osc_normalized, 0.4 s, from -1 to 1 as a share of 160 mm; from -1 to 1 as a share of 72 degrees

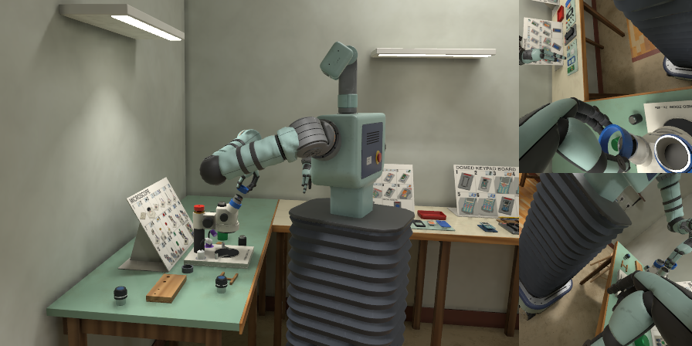R 305 -358 220, 0 0 -100, -17 99 0, 59, tips 12 -10 103, 12 88 104, 5 37 62. L 402 16 280, 45 23 -86, 20 91 35, 37, tips 14 -10 105, 20 -60 106, 5 -60 105. Base. Camera -495 1409 631, 50 -85 -17, -86 -51 2

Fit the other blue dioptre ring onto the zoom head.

[0.000, 0.000, 0.000, 0.000, 0.000, 0.000, -0.48, 0.000, 0.000, 0.000, 0.000, 0.000, 0.000, 0.000, 0.000, 0.000, 0.023, 0.013, -0.076, 0.006, 0.001, -0.002, 0.44, -0.007, 0.025, 0.006, 0.006, -0.011, 0.003, -0.004, -0.010, 0.006, 0.000, 0.000, 0.000]
